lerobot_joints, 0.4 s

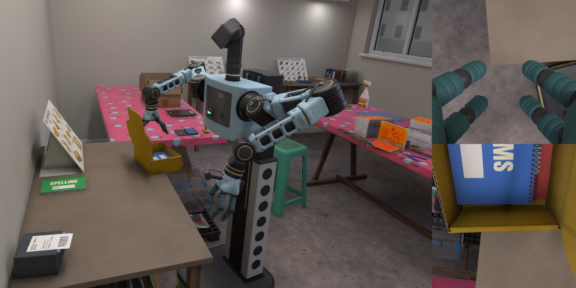R joints 75 122 -93 137 84 -73 15, 239 -435 140, 0 0 -100, 100 0 0, 112, tips 19 -81 121, 19 81 122, -19 82 121, -19 -82 121. L joints 32 119 -58 136 -93 39 -76, 340 392 151, 32 -8 -95, -24 -97 0, 30, tips 19 23 131, 19 -23 131, -19 -23 131, -19 23 131. Torso joints 693. Base. Camera 873 1201 729, -50 -79 -34, -85 52 6
{"right_j1.pos": 74.6, "right_j2.pos": 122.3, "right_j3.pos": -93.1, "right_j4.pos": 136.6, "right_j5.pos": 83.8, "right_j6.pos": -73.0, "right_j7.pos": 15.2, "right_grip.pos": 100, "right_thumb_x.pos": 19.0, "right_thumb_y.pos": -81.3, "right_thumb_z.pos": 121.1, "right_index_x.pos": 18.6, "right_index_y.pos": 81.1, "right_index_z.pos": 121.7, "right_middle_x.pos": -18.6, "right_middle_y.pos": 81.8, "right_middle_z.pos": 121.0, "right_ring_x.pos": -18.6, "right_ring_y.pos": -81.9, "right_ring_z.pos": 121.1, "left_j1.pos": 32.0, "left_j2.pos": 118.8, "left_j3.pos": -58.3, "left_j4.pos": 135.8, "left_j5.pos": -93.4, "left_j6.pos": 38.8, "left_j7.pos": -76.4, "left_grip.pos": 27, "left_thumb_x.pos": 18.9, "left_thumb_y.pos": 23.1, "left_thumb_z.pos": 131.0, "left_index_x.pos": 18.6, "left_index_y.pos": -23.0, "left_index_z.pos": 130.6, "left_middle_x.pos": -18.6, "left_middle_y.pos": -23.3, "left_middle_z.pos": 130.8, "left_ring_x.pos": -18.6, "left_ring_y.pos": 23.0, "left_ring_z.pos": 131.3, "t1.pos": 692.8, "forward.pos": 0.0, "left.pos": 0.0, "turn_left.pos": 0.0}

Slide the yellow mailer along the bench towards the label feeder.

{"right_j1.pos": 74.6, "right_j2.pos": 122.2, "right_j3.pos": -93.1, "right_j4.pos": 136.6, "right_j5.pos": 83.8, "right_j6.pos": -73.0, "right_j7.pos": 15.2, "right_grip.pos": 100, "right_thumb_x.pos": 19.0, "right_thumb_y.pos": -82.3, "right_thumb_z.pos": 120.4, "right_index_x.pos": 18.6, "right_index_y.pos": 82.9, "right_index_z.pos": 120.5, "right_middle_x.pos": -18.6, "right_middle_y.pos": 82.2, "right_middle_z.pos": 120.7, "right_ring_x.pos": -18.6, "right_ring_y.pos": -81.9, "right_ring_z.pos": 121.4, "left_j1.pos": 32.0, "left_j2.pos": 118.7, "left_j3.pos": -58.3, "left_j4.pos": 135.8, "left_j5.pos": -93.3, "left_j6.pos": 38.8, "left_j7.pos": -76.4, "left_grip.pos": 27, "left_thumb_x.pos": 18.9, "left_thumb_y.pos": 23.7, "left_thumb_z.pos": 130.9, "left_index_x.pos": 18.6, "left_index_y.pos": -22.9, "left_index_z.pos": 130.5, "left_middle_x.pos": -18.6, "left_middle_y.pos": -23.7, "left_middle_z.pos": 130.8, "left_ring_x.pos": -18.6, "left_ring_y.pos": 23.0, "left_ring_z.pos": 131.3, "t1.pos": 692.8, "forward.pos": -0.2, "left.pos": 0.0, "turn_left.pos": 1.6}
